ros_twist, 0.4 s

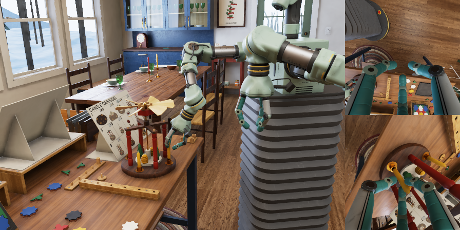R 546 -13 122, 47 -13 -87, 83 -25 49, 18, tips 0 -23 147, 13 6 148, -12 6 148. L 326 444 359, 1 0 -100, -27 96 -1, 30, tips 0 23 147, 20 -11 146, -20 -11 147. Base. Camera 646 1294 672, -8 -95 -30, -99 10 -3

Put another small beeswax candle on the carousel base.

right_twist: {linear: {x: 0.000, y: -0.003, z: -0.020}, angular: {x: 0.00, y: 0.00, z: 0.00}}
right_gripper: {position: 0.003}
right_thumb: {thumb_x: 0.000, thumb_y: 0.000, thumb_z: 0.000}
right_index: {index_x: 0.000, index_y: 0.000, index_z: 0.000}
right_middle: {middle_x: 0.000, middle_y: 0.000, middle_z: 0.000}
left_twist: {linear: {x: 0.000, y: 0.000, z: 0.000}, angular: {x: 0.00, y: 0.00, z: 0.00}}
left_gripper: {position: 0.030}
left_thumb: {thumb_x: 0.000, thumb_y: 0.000, thumb_z: 0.000}
left_index: {index_x: 0.000, index_y: 0.000, index_z: 0.000}
left_middle: {middle_x: 0.000, middle_y: 0.000, middle_z: 0.000}
cmd_vel: {linear: {x: 0.000, y: 0.000}, angular: {z: 0.000}}
